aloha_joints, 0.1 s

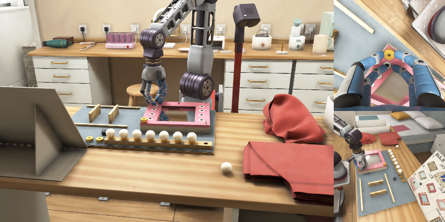R joints 33 -12 134 0 58 -162, 561 -159 867, 0 0 -100, -63 77 0, 20, tips 19 -18 148, 18 18 147, -18 14 146, -18 -13 147. Torso joints 180. Base. Camera 1786 86 1314, -92 -15 -37, -15 99 -2
[0.578, -0.211, 2.339, -0.004, 1.016, -2.834, 0.16, 0.019, -0.018, 0.148, 0.018, 0.018, 0.147, -0.018, 0.014, 0.146, -0.018, -0.013, 0.147, 0.180, 0.000, 0.000, 0.000]

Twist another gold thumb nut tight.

[0.579, -0.209, 2.337, -0.004, 1.016, -2.748, 0.02, 0.019, 0.006, 0.135, 0.018, -0.015, 0.128, -0.018, -0.015, 0.128, -0.018, 0.015, 0.129, 0.180, 0.000, 0.000, 0.000]
